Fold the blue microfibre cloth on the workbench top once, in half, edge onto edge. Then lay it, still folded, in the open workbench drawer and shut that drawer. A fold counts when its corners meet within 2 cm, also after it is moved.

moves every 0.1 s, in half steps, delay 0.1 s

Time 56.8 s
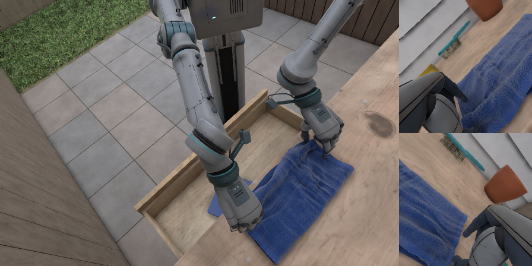C556 R499642283491599494556500417018t515522622i515573623m506536587r492532578l482532570e466593387 L551651328506599490450512586025t515483622i516422622m507464587r491469578l482468571e590570414

L504506494511506507500
L502506495514504508500
L500506496511502507500
Re503494501 L499502498506500504500
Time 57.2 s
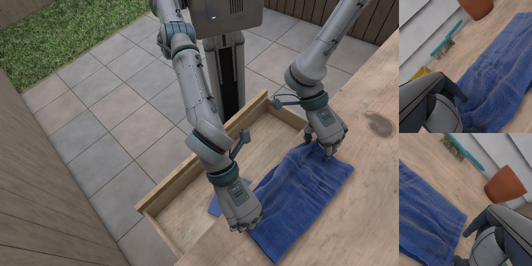C556 R499643283491599494556500417018t515522622i515573623m506536587r492532578l482532570e466594387 L552652327502600496455504589025t515483622i516422622m507464587r491469578l482468571e591572414

hold
Li499499500
hold
hold
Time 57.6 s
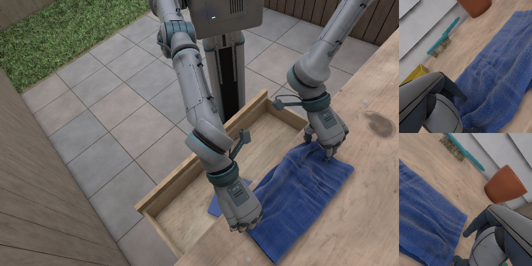C556 R499643283491599494556500417018t515522622i515573623m506536587r492532578l482532570e466593387 L551652327500600499455501589026t515483622i515421622m507464587r491469578l482468571e591572414

hold
L502502499
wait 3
L500504500503500501500
L502506499t500502500i501498501
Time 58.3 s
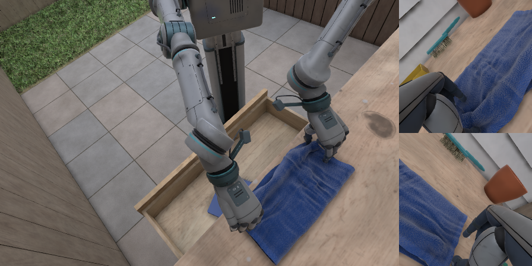C556 R499642283491599494556500417018t515522622i515573623m506536587r492532578l482532570e466593387 L552652327500600499455501589026t515483622i515421623m507464587r491469578l482468571e591572414

L504506499503496501500
L506504498502492499500t500504500i501496500
L505504496502490499500t500504500i500495499
L505504496500490500500t499506500i499493499
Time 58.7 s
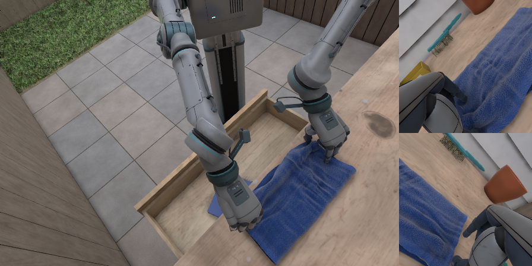C556 R499642283491599494556500417018t515522622i515573623m506536587r492532578l482532570e466594387 L552652326500600500452500587029t515486622i516420623m507464587r491469578l482468571e591572413

Re503494501 L505506496500490500500
L507504497500492500500t500505500i499493499
L507504497500492500500t500504500i499494499
L507504497502490499500t500505500i499493498
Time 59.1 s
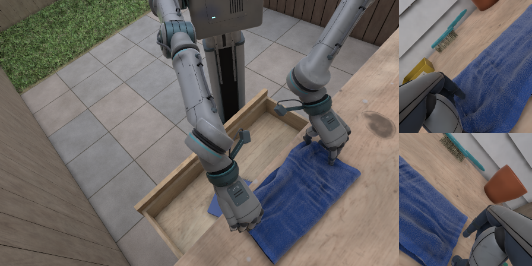C556 R499642283491599494556500417018t515522622i515573623m506536587r492532578l482532570e466593387 L553652326500600500446500584038t515492622i515413622m507464587r491469578l482468571e589572412

L506504498502490499500t500504500i500495499
L506504498500490500500t500505500i500495499
L507502497500490500500i500498499
L507502497500492500500i501501500
